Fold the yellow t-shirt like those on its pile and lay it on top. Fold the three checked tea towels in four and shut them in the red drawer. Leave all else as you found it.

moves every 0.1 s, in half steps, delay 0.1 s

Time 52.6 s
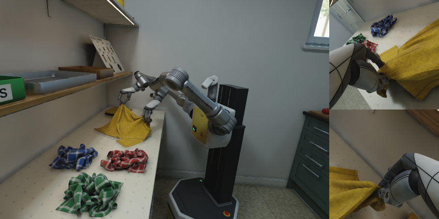C515 R423587585473596492408472473000t518547632i522564635m508555637r489553631e494556675 L475602546493599492556510582000t520443630i524426634m503443637r488439631e517524496

R513474490500502504500t504531483 L502460475494514505500t502477486
R514472487500502504500t504531483 L500462471494516507500t502477486
R516470486500502504500t504531483 L501464469494516507500t502477486
R518468487500502504500t504531483 L501464464494516505500t502477486
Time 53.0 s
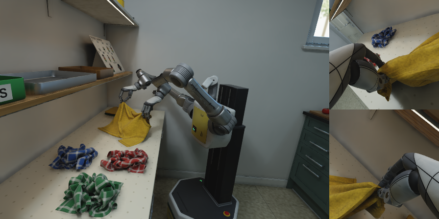C515 R425581582469595491409468474000t518547632i522564635m508555637r489553631e494555674 L475594541488599489564517575000t520442629i524425634m504442638r489438631e522519490

R519464485498500505500t504531483 L500464462494516505500t502477486
R521464484498500505500t504531483 L500464461496516506500t502477486
R523462483500502504500t504531483 L500464461496516506500t502477486e531482457
R522462481500502504500t504531483 L500466461494514505500t502477486m501517491
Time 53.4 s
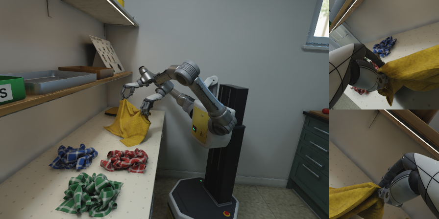C515 R429574580466594491410465475000t518547632i523564635m508555637r489553631e494552673 L474586532483598487572522566000t520441630i524424634m504442638r489438631e528515480

R522460481500502504500t504531483 L500466461494514505500t502478486
R520462482500502504500t504531483 L500466461494516507500t502478486i499518495r500501500
R520462482498502505500t504531483 L500464461494516507500t502478486
R520462482t504531483 L500464462496514506500t502478486
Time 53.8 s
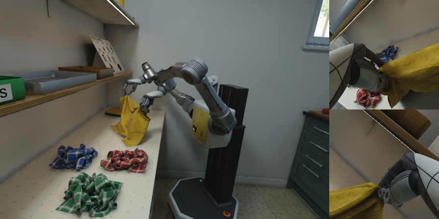C515 R433566576463592491411461477000t518547632i523564635m508555637r489553631e493549670 L473579524477596484578528556000t521440629i525424634m506441638r489439631e535512471

R520462482500502504500t504531483 L499462465496514506500t502479486
R520464480500504504500t504531483 L499462465496514506500t502479486
R520464480500504504500t504531483 L499464465498512505500t502479486
R520464480501504502500t504531483 L499464465498510505500t502479486
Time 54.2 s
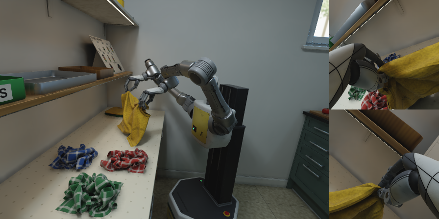C515 R436558572460591490411459479000t518546632i523564635m508555637r489553631e491546666 L472571516471595484582533547000t521440629i525424635m506441638r489439631e542511460

R520462480501504502500t504531483 L498464468497510503500t502479487
R521462477499504503500t504531483e494474472 L499462470498512505500t502479487
R521462477499506503500t504531483 L500462467498512505500t502479487
R521460477500506504500t504531483 L499462465498510505500t502479487
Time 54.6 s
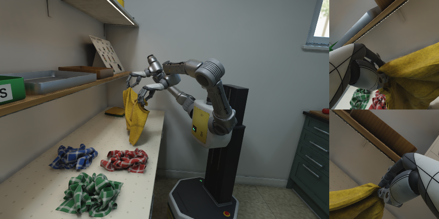C515 R440550568458590491411457482000t518546632i523564635m508555637r489553631e490541661 L471563510467593485585536539000t521440629i525423635m506441638r489439631e549512452

R521460477t504531483 L498462466498510505500t502479487
R521460477501504502500t504531483 L498464468498512505500t502479487
R521460477501506502500t504531483 L498464468498512505500t502479487
R522458475500506504500t504531483 L499462465500510504500t502480487
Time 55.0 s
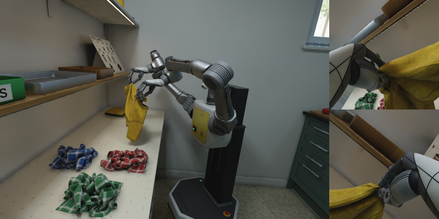C515 R444542563456590493412456485000t518546632i523564635m508555637r489553631e489535655 L470556503463592487586540532000t521439629i525423635m506441638r489439631e556514444

R522458475500504504500t504531483 L498462466500510504500t502480487
R521462477499504503500t504531483 L499464470498510505500t502480487
R519466478499504503500t504531483 L499468474498510505500t502480487e526510479
R514472483t504531483 L499474478500508504500t502480487
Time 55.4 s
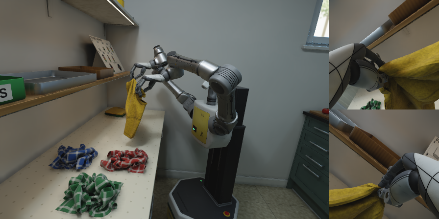C515 R448534558454589494412454488000t518546632i523564635m508555637r489553631e488530647 L469548496459590489587543525000t521439629i525423635m506441638r489439631e562517437

R513478490501502502500t504531483 L500480485499506503500t502480487
R508486494t504531483 L500488491t502480487
Rt504531483 Lt502480487
Rt504531483 Lt502480487
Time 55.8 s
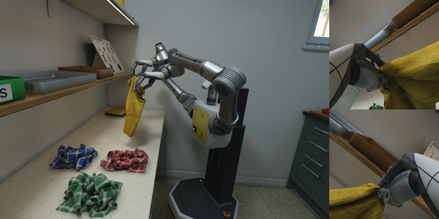C515 R449530556453588495412453489000t518546632i523564635m508555637r489553631e489527643 L469544493457590490587544521000t521439629i525423635m506441638r489439631e565518434

R503498501t504531483 L503498501t502480487
Rt504531483 Lt502480487
Rt504531483 Lt502480487
Rt504531483 L503498501t502480487
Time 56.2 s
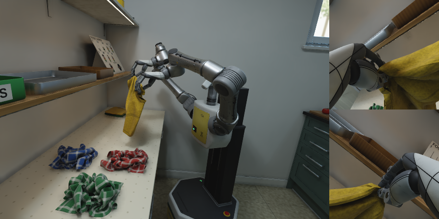C515 R449530556453588495412453489000t518546632i523564635m508555637r489553631e489527643 L469544493457590490587544521000t521439629i525423635m506441638r489439631e565518434

R501500502t504531483 L503498503t502480487
Rt504531483 Lt502480487
Rt504531483 Lt502480487
Rt504531483 Lt502480487
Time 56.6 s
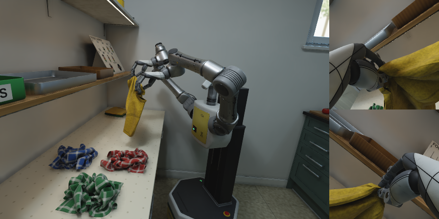C515 R449530556453588495412453489000t518546632i523564635m508555637r489553631e489527643 L469544493457590490587544522000t521439629i525423635m506441638r489439631e565518434

R503498501t504531483 Lt502480487
Rt504531483 Lt502480487
Rt504531483 Lt502480487 B499501498
Rt504531483 Lt502480487 B493508488
Rt504531483 L503498501t502480487 B483518472
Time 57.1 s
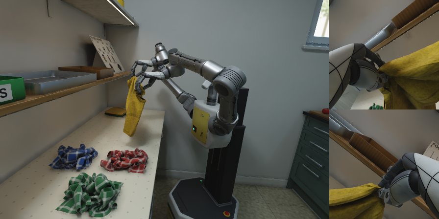C515 R449530556453588495412453489000t518546632i523564635m508555637r489553631e489527643 L469544493457590490587544521000t521439629i525423635m506441638r489439631e565518434

Rt504531483 Lt502480487 B474529455
Rt504531483 Lt502480487 B467538444
Rt504531483 Lt502480487 B464542437
Rt504531483 Lt502480487 B464542436
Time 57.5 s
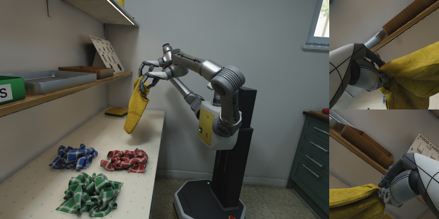C515 R463530566453588500412453500000t518546632i523564635m508555637r489553631e513526647 L475544501456590495589544510000t521439628i525423635m506441638r489439631e563518430

Rt504531483 Lt501480487 B467539441
Rt504531483 Lt501480487 B472532451
Rt504531483 Lt501480488 B480522466
Rt504531483 Lt501481488 B490511483
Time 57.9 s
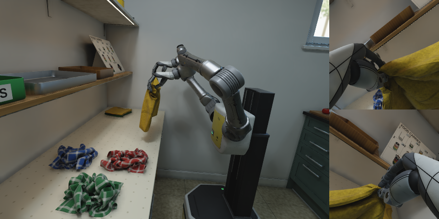C515 R485530576454588509413453515000t518546632i523564635m508555637r489553631e547527648 L485544510456590503590544495000t521439628i525422635m506442638r489439631e559518426

Rt504532483 Lt501481488
Rt504532483 Lt501481488
Rt504532483r500499500 Lt501481488
Rt504532483 Lt501481488
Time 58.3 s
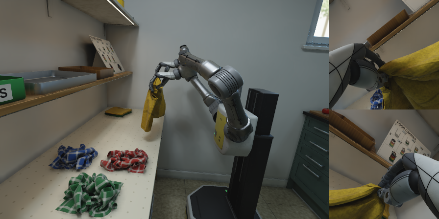C515 R487531578454588510413453518000t518546632i523564635m508556637r489553631e553527648 L485545512457590504590544492000t521438628i525422635m506442638r489439631e558518425

Rt504532483 Lt501481488
Rt504532483 Lt501481488
Rt504532483 Lt501481488
Rt504532483i499478491 Lt501481488
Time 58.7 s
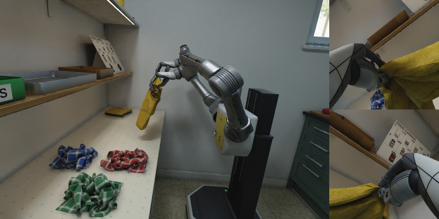C515 R488530578454588510414453518000t518547632i523564635m508556637r489552631e553527648 L486544512456590504589544492000t521438628i525422635m506442638r489439631e559518425

Rt504532483 Lt501481488
Rt504532483 Lt501481488
Rt504532482 Lt501481488
Rt504532482 Lt501481488
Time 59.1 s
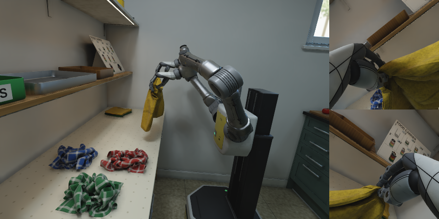C515 R488530578454588510414453518000t518547633i527562635m508556638r489552631e553527648 L486544512456590504590544492000t521438628i525422635m506442638r489439631e559518425

Rt504532482 Lt501481488
Rt504532482 Lt501481488
Rt504532482 Lt501481488
Rt504532482 Lt501481488
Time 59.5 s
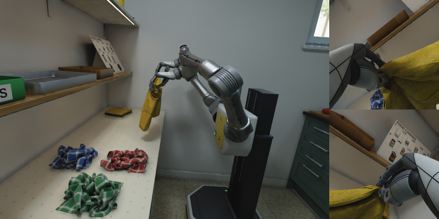C515 R488530578454588510414453518000t518547633i527562635m508556638r489552631e553527648 L486544512456590504590544492000t521438628i525422635m506442638r489439631e559518425

Rt504532482 Lt501481488
Rt504532482 Lt501481488
Rt504532482 Lt501481488
Rt504532482 Lt501481488
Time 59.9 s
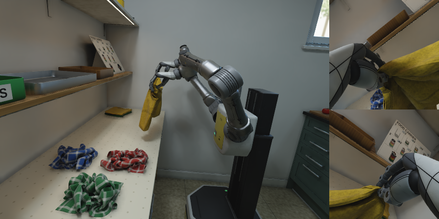C515 R488530578454588510414453518000t518547633i527562635m508556638r489552631e553527648 L486544512456590504590544492000t521438628i525422635m506442638r489439631e559518425

Rt504532482 Lt501481488
Rt504532482 Lt501481488
Rt504532482 Lt501481488
Rt504532482 Lt501481488
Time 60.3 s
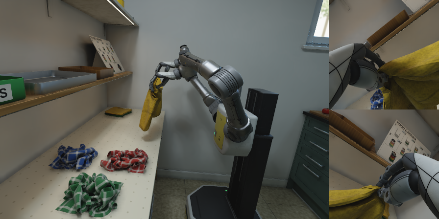C515 R488530578454588510414453518000t518547633i527562635m508556638r489552631e553527648 L486544512456590504590544492000t521438628i525422635m506442638r489439631e559518425

Rt504532482 Lt501481488
Rt504532482 Lt501481488
Rt504532482 Lt501481488
Rt504532482 Lt501481488
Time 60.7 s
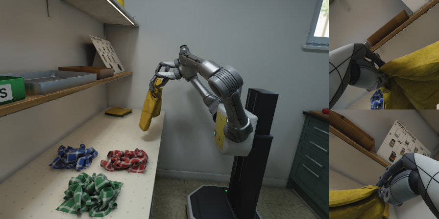C515 R488530578454588510414453518000t518547633i527562635m508556638r489552631e553527648 L486544512456590504590544492000t521438628i525422635m506442638r489439631e559518425

Rt504532482 Lt501481488
Rt504532482 Lt501481488
Rt504532482 Lt501481488
Rt504532482 Lt501481488
Rt504532482 Lt501481488
Rt504532482 Lt501481488
Rt504532482 Lt501481488
R513500499t504532482 L511500499t501481488
R532500498t504532482 L528502498t501481488
